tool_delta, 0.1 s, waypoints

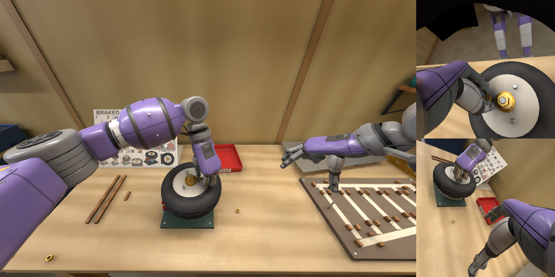R 266 290 252, 0 100 0, -71 0 71, 96, tips 15 -12 123, 23 106 124, 6 106 125, -10 40 66. L -22 363 304, -15 97 21, -57 -26 78, 15, tips 16 -32 125, 24 -62 126, 6 -62 126, -10 -43 56. Base. Head 0 34. Camera 1360, 0 57 83, 100 0 0

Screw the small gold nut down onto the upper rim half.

R500500500500500499500t500500500i500500500m501500500r500500500 L500500498500509467501t500500500i500499500m500500500r500500500 B500500500 E498500
